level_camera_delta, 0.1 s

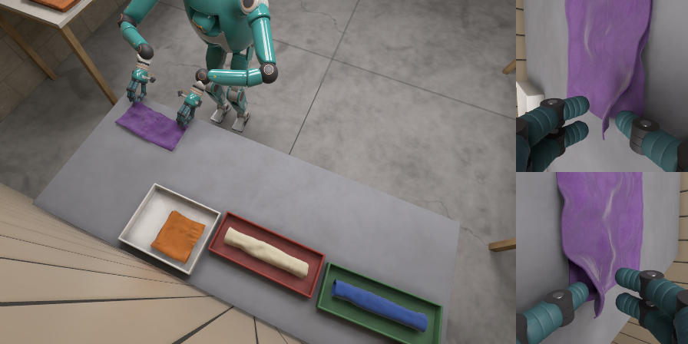R -583 1080 882, -27 56 -78, -25 -83 -50, 21, tips 0 -20 146, 12 19 147, -12 19 146. L -332 1079 748, -44 56 -71, 24 83 50, 21, tips 0 20 145, 12 -18 146, -12 -18 146. Base. Camera 1116, 2 91 42, 100 -2 0

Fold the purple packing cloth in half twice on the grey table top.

R504497507504500498499t500501500i500499500m500499500 L504498507504500498499t500500500i500500500m500500500 B500500500
